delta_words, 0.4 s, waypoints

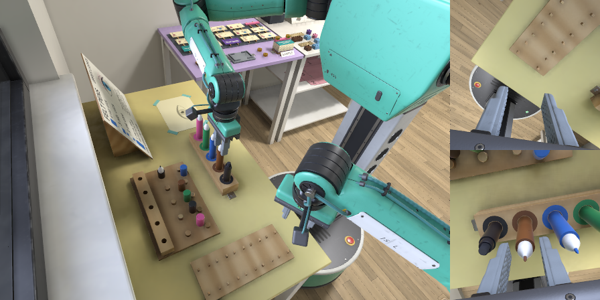R 35 597 581, 0 100 0, -46 0 89, 34. L 201 532 308, 10 98 15, -84 0 54, 40. Base. Camera 733, 6 72 69, 100 -8 0

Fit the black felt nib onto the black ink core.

R left 1 up 23 tipaway 0 L right 1
